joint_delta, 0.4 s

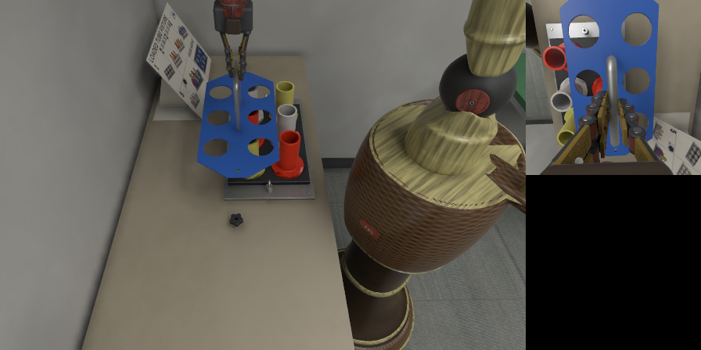R joints 64 9 29 92 0 49 -120, 275 -500 352, 1 -1 -100, 83 -56 1, 13. Torso joints 414. Base. Camera 700 205 895, -38 -51 -77, -81 59 1

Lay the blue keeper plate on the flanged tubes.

R583458512548497488424494
